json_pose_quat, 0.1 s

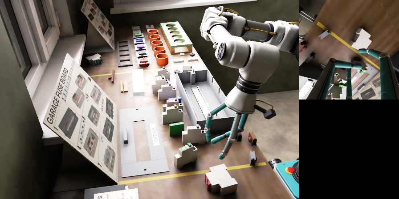R 567 195 76, 26 4 -96, 95 15 26, 70, tips 0 39 171, 37 21 199, -37 21 199. Base. Camera 821 768 666, -7 -83 -56, -99 12 -6
{"arm": {"position": [0.567, 0.195, 0.076], "rotation": [0.086, 0.643, 0.754, 0.102], "gripper": 0.070, "thumb": [0.000, 0.039, 0.171], "index": [0.037, 0.021, 0.199], "middle": [-0.037, 0.021, 0.199]}, "base": [0.000, 0.000, 0.000]}

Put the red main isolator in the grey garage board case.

{"arm": {"position": [0.579, 0.221, 0.072], "rotation": [0.038, 0.645, 0.762, 0.045], "gripper": 0.069, "thumb": [0.000, 0.039, 0.172], "index": [0.037, 0.022, 0.200], "middle": [-0.037, 0.022, 0.200]}}
